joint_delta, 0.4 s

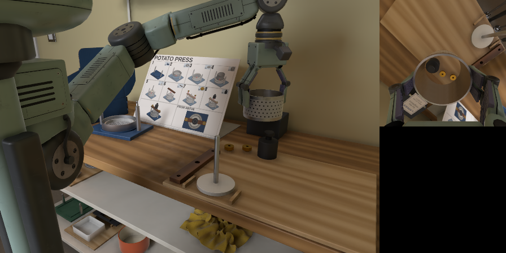R joints -10 119 79 80 63 104 63, 650 -310 186, 1 -1 -100, -65 76 -1, 99. Torso joints 576. Base. Camera -60 -438 356, 85 41 -33, 43 -90 0

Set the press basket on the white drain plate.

R339499442582478516558490 B500500500
